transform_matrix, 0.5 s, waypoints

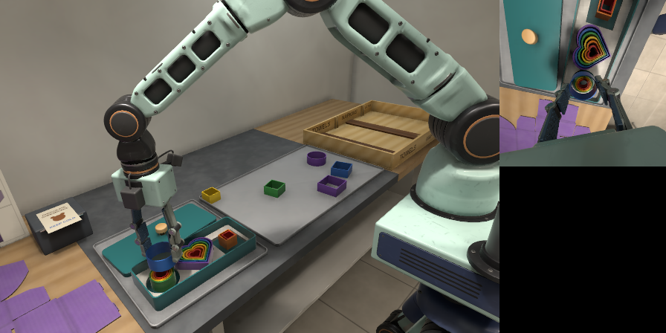R 424 416 91, -1 -1 -100, -87 -49 1, 58. Base. Camera -110 632 535, 67 -60 -44, -68 -73 -6
matrix: 0.486 -0.874 -0.008 0.424 -0.874 -0.486 -0.013 0.416 0.008 0.013 -1.000 0.091; gripper: 0.058
base: 0.000 0.000 0.000

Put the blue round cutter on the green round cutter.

matrix: 0.485 -0.874 -0.006 0.420 -0.874 -0.485 -0.004 0.426 0.001 0.007 -1.000 0.080; gripper: 0.049
base: -0.001 0.001 0.000
